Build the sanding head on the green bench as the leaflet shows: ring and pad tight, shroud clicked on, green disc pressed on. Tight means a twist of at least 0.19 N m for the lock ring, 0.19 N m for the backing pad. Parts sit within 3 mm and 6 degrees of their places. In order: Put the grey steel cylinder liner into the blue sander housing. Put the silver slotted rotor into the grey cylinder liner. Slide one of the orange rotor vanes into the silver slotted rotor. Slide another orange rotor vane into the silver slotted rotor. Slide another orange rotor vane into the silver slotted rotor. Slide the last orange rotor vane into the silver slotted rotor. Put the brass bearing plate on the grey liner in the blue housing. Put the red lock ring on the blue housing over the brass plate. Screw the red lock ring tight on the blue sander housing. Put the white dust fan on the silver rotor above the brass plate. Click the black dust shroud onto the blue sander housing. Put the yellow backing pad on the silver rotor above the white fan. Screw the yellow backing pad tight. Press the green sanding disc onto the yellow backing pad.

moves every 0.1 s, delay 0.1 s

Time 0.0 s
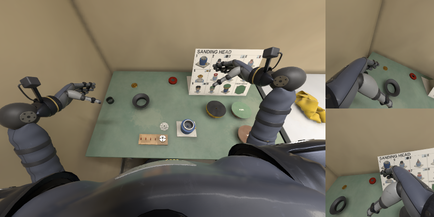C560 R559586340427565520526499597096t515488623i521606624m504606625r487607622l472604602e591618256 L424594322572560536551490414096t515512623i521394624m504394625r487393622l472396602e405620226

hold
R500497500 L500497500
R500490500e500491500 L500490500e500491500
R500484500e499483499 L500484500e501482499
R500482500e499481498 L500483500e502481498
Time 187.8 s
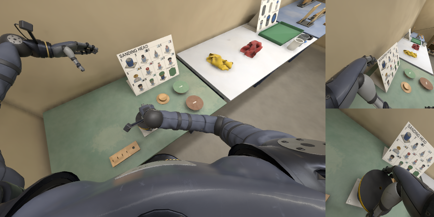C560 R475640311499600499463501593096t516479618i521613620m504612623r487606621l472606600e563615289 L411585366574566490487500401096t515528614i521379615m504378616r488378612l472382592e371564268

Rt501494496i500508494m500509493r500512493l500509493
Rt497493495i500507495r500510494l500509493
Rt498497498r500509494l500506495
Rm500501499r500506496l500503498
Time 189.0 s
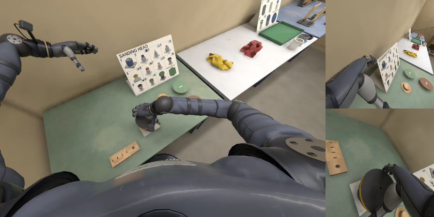C561 R475640310501600500403501526096t515472614i521621614m504621616r487622612l472618591e577599302 L411584366574566490487500401096t515528614i521379615m504378616r488378612l472382592e370564268

R501499500499452501500
R500498500499452501500
R500499500499452501500
R500499499499451500500
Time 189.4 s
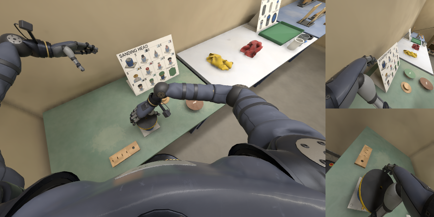C561 R475640310501600501410501456096t515472614i521621614m504621616r487622612l472618591e573587312 L411584366574566490487500401096t515528614i521379615m504378616r488378612l472382592e370564268

R501499499499450500500
R501499500499450500500
R501499501499450500500
R500500500500450499500
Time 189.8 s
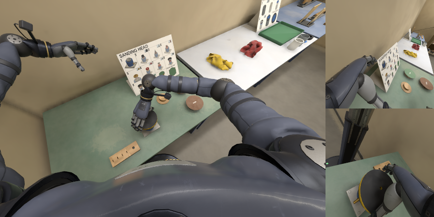C561 R476640310500600500465500406096t515472614i521621614m504621616r487622612l472618591e557584317 L411584366574566490487500401096t515528614i521379615m504378616r488378612l472382592e371564268

R500500500500450499500e455485502
R501499500500450499500
R501499501501451499500
R501500501501451500500
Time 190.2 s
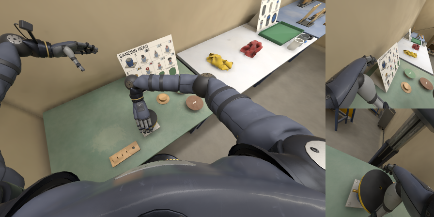C561 R476640310500600500539500408096t515472614i521621614m504621616r487622612l472618591e538579318 L411585366574566490487500401096t515528614i521379615m504378616r488378612l472382592e371564268

R500500501500450500500t500505503i500496503m500495504r500495504l500496504e473485498
R500499501501450499500
R500499501501458499500i500496503m500494504r500495504l500495504
R500500500500477499500t500501501i500496503m500494503r500494504l500495504e495498498
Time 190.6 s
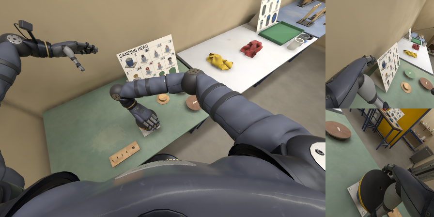C561 R476640311500600500591500459096t515475616i521618617m504618619r487619615l472615594e526573317 L411584366574566490487500401096t515528614i521379615m504378616r488378612l472382592e371564268

Rt500497498i500496503m500494503r500494503l500495504
Ri500495503m500495503r500494503l500495504
R500500500500508500500i500494503m500496503r500495503l500496503
R500500499500528500500i500495503m500495502r500496503l500493505
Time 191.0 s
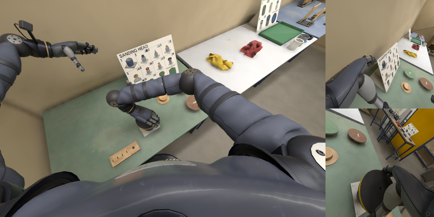C561 R476640311500600500598500479096t515474615i521613620m504611623r487612619l472609599e525573317 L411584366574566490487500401096t515528614i521379615m504378616r488378612l472382592e371564268

R500500499501544500500i499500500m500495502r500495502
R500501499501549500500t500502501i499498500m500499500r500496501l500497502
R499501499500549501500t500509504i499494502m500497500e526509504
R499501500500550501500t500516506i500490503m500495500
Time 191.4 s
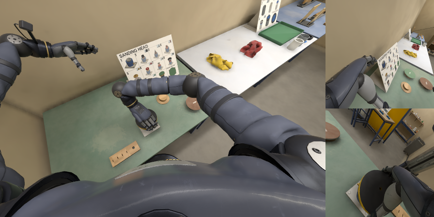C560 R476640310501600501572500430096t515474615i521612621m504608625r487606622l471603603e530578317 L411584366574566490487500401096t515528614i521379615m504378616r488378612l472382592e371564268

R500500500500550500500t500518507i500488504m500493501r500499500e537509504
R500501499500549500500i499486505m500490502r500495501
R500501499500549501500t498513504r501494502
R500501498500550501500t497513503i498485505r501493502e546512495
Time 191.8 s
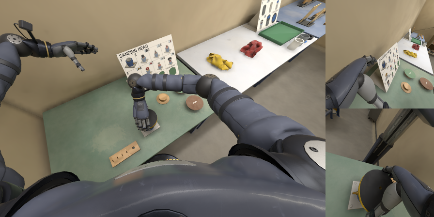C561 R476640310501600501504501400096t517480619i522612621m504609624r487607621l471603603e545581318 L411584366574566490487500401096t515528614i521379615m504378616r488378612l472382592e371564268

R500502499500550500500t495512503
R500502499500549500500i499484505r501495501
R499502500500549501500
R499502500500549501500t495511503m501489502
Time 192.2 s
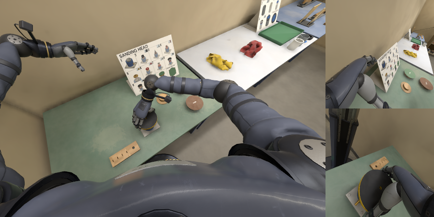C560 R475640310502600500434502424096t517480619i522612621m504609624r487606622l471603603e564586315 L411585366574566490487500401096t515528614i521379615m504378616r488378612l472382592e370564268

R500502500500547501500
R500503500501547501500e522523478
R500503500501547500500
R500503501501548500500e503533472
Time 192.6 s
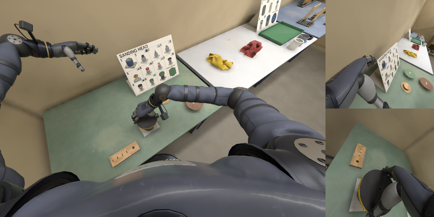C560 R475640310501600500401501487096t515479619i522612621m504609625r488606622l471603603e577592308 L411584366574566490487500401096t515528614i521379615m504378616r488378612l472382592e370564268

R500503501501549500500t497511502i498485504m501490501r501494502
R500503501501550500500
R500503501501550500500t499508502i498490503m501493501r500496501
R501502501501550499500t499502501i500498501m500498500r500499500
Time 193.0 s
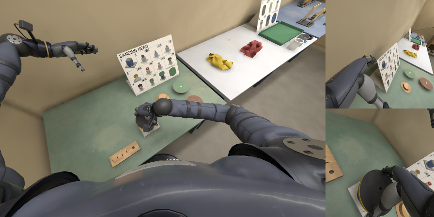C560 R474640310500600499418501558096t515479619i522611621m504608625r488606622l471603603e574606296 L411584366574566490487500401096t515528614i521379615m504378616r488378612l472382592e370564268

R501502500501545499500t500499500i500502500m500501500r500501500l500501500
R501502500502527499500t499498499i500502499m500502499r500503499l500502499
R501501500501509499500t500497498i500502498m500503498r500504498l500503498
R501501500t500496497i500503497m500505496r500505497l500506496
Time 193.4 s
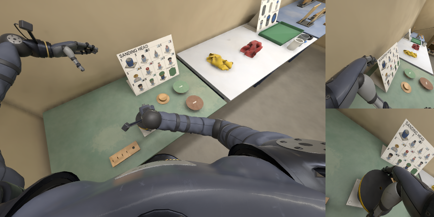C560 R475640311499600499466500594096t515477618i522614620m504610624r488608621l472603603e561616287 L411584366574566490487500401096t515528614i521379615m504378616r488378612l472382592e371564268

Rt502492494i499509493m500512492r500509493l500512491
Rt497496496i499507495m500509493r500508494l500511492
Rt500500499i499503498r500509494
R499500499501495500500m500501499l500505495
